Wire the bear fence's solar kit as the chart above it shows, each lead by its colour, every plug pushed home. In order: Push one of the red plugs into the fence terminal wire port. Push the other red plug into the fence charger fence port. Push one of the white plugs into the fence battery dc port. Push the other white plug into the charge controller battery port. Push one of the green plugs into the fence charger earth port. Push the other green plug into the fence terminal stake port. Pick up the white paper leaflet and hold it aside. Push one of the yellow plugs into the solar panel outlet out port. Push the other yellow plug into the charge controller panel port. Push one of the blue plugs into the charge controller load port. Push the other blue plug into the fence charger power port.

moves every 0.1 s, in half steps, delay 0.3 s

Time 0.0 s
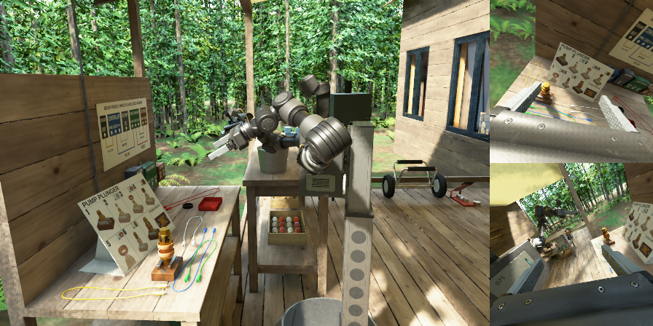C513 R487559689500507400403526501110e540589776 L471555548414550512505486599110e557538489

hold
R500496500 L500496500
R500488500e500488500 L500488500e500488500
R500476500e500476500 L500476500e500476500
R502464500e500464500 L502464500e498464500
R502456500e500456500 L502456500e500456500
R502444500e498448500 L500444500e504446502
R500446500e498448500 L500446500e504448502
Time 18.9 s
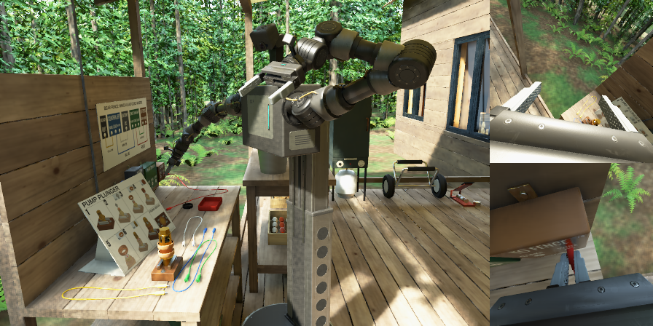C513 R372635787446584505509500600012e455538758 L507507476428550452439486578110e611490488

R504498498
L502500500
R504494498 L502500500
R514482497
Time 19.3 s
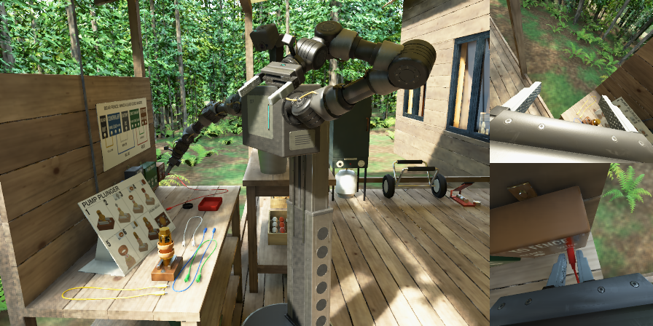C513 R373635787446584505509500600026e455538758 L507507476427550452439486578110e611490488

R531468487500496500500
R545460470500492500500
R550466444500484500500
R545482416498474500500
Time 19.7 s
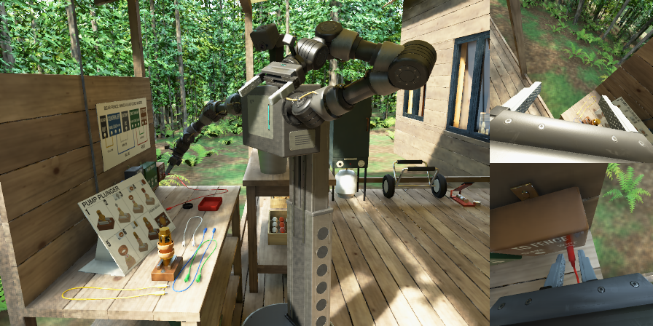C513 R374634787446584505509500600026e456535759 L507507476427550453439486578110e611490488

R536502395498464500500
R529514385500462500500
R527518383500460500500
R527518383498460500500
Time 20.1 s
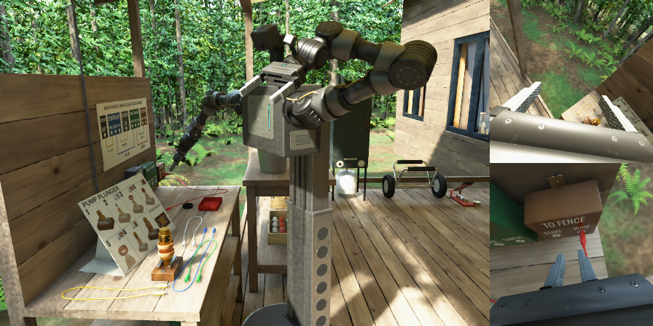C513 R383628777446584500499499600026e457520760 L507507476427550452439485578110e611490488

R527518385498460500500
R527518383500462500500
R529518381500462500500
R527518381500460500500
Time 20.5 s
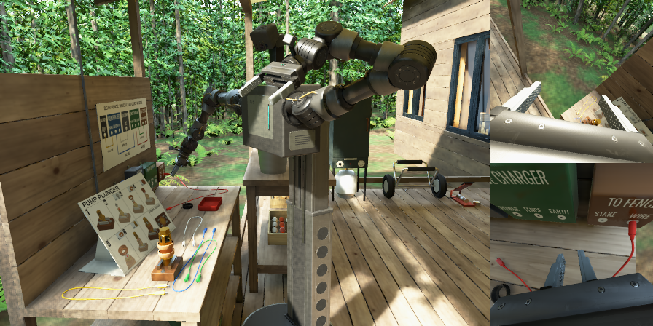C513 R389631754448584485472500596026e456517760 L507507476427550452439486578110e611490488

R529518383498460500500
R529518383498462500500
R526518389500466500500
R522522393500468500500
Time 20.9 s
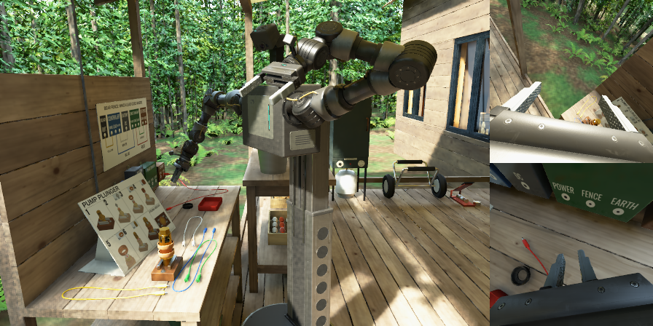C513 R395634731453584473448499586026e456520760 L507507476427550452439486578110e611490488

R518522409500470500500
R509522436500474500500
R504520460500480500500
R497518480498486500500
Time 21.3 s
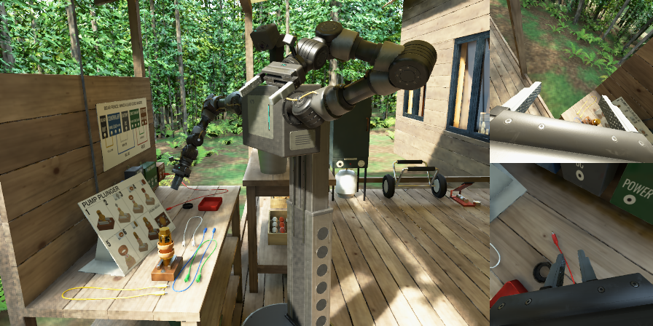C513 R399637712460584463431499572026e456529760 L507507476427550452439486578110e611490488

R498512490498492498500
R500506496500496498500
hold
hold
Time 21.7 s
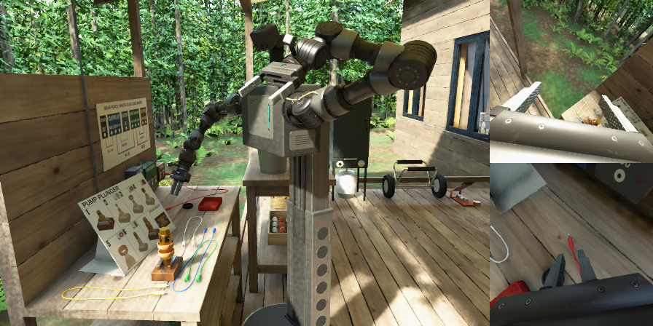C513 R401642699467584456419499559026e456537759 L507507476427550453439486578110e611490488

R494512496
R490528488
R485546477e491552482
R481554473
